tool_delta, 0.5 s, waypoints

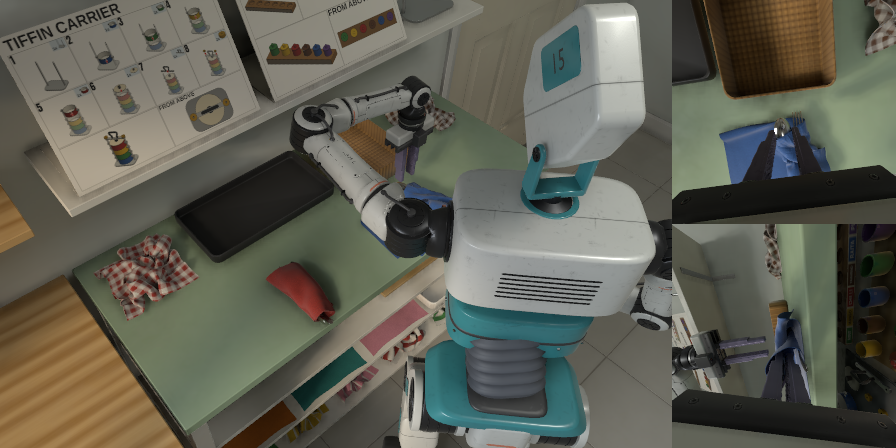R 279 1131 1086, -75 1 66, -18 96 -23, 6. L 190 1072 1166, 0 100 0, 76 0 65, 30. Base. Camera 1942, 0 74 67, 100 0 0

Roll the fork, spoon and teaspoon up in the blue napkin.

R503500497502497533499 L500500500 B500500500
